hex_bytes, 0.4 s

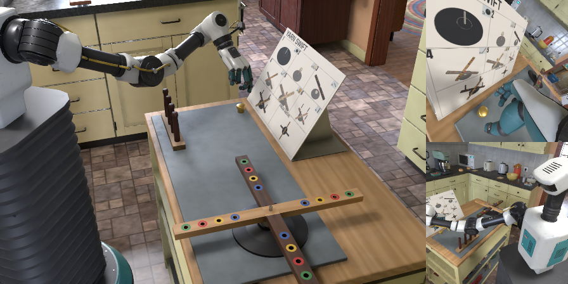R 68 727 1459, 0 100 0, 64 0 -77, 52, tips 15 9 126, 22 87 127, 5 64 118, -10 40 66, -22 39 59. Base. Camera 841, -2 55 84, 100 3 0

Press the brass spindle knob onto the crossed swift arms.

8008008008008008004197FF7757EB7DB86B7D78157A66C4800800800800800800800800800
